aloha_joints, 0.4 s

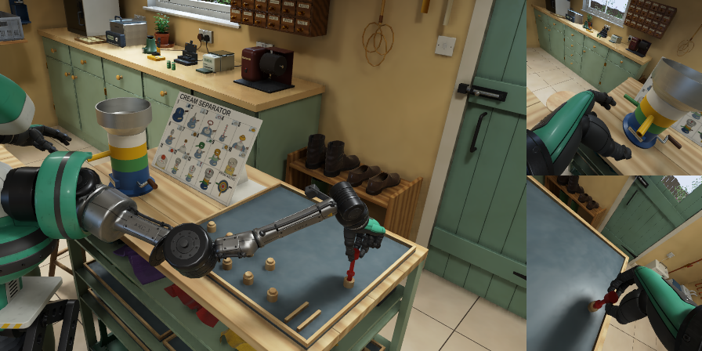R joints 123 125 -72 55 76 -79 -31, 51 -854 106, 0 -1 -100, 70 -71 0, 16, tips 15 32 124, 24 64 125, 6 61 125, -10 41 58, -21 40 53. L joints 56 39 -38 129 47 -67 91, 494 -13 172, 7 -81 -58, -100 -10 1, 86, tips 15 4 124, 24 -97 125, 6 -97 126, -10 -41 66, -22 -39 60. Torso joints 193. Base. Camera -787 -567 738, 89 -6 -45, -4 -100 5
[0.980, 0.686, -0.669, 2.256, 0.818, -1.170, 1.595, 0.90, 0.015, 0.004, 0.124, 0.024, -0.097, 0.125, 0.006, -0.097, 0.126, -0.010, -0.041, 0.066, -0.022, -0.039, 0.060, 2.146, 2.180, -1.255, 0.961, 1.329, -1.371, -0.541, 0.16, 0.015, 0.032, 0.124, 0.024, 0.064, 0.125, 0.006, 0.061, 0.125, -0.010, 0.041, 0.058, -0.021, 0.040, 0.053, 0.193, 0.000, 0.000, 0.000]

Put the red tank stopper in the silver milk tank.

[0.980, 0.686, -0.668, 2.256, 0.819, -1.170, 1.595, 0.90, 0.015, 0.005, 0.124, 0.024, -0.097, 0.125, 0.006, -0.098, 0.126, -0.010, -0.041, 0.066, -0.021, -0.039, 0.060, 2.056, 2.174, -1.109, 1.093, 1.345, -1.510, -0.454, 0.01, 0.016, 0.045, 0.120, 0.023, 0.057, 0.123, 0.006, 0.054, 0.122, -0.010, 0.042, 0.057, -0.021, 0.041, 0.052, 0.193, 0.000, 0.000, 0.000]
